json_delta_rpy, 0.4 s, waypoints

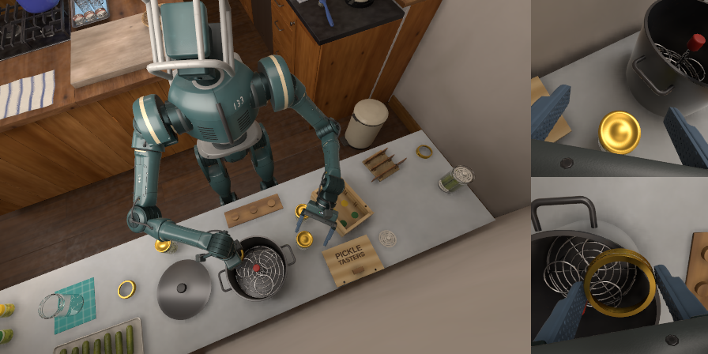R 490 -134 198, 0 -1 -100, -98 -18 1, 72. L 526 158 194, 53 -57 -63, -73 -68 0, 100. Base. Camera 672 -7 1130, -42 9 -90, 35 94 -7

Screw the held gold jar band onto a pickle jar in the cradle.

{"right": {"position": {"x": -0.6, "y": 48.8, "z": -0.9}, "rotation": {"roll": 0.4, "pitch": -0.4, "yaw": 13.5}, "grip": 0.55}, "left": {"position": {"x": -0.2, "y": 4.0, "z": -6.1}, "rotation": {"roll": -0.3, "pitch": 0.0, "yaw": 1.0}}, "base": {"forward": -0.2, "left": -0.3, "turn_left": 0.0}}
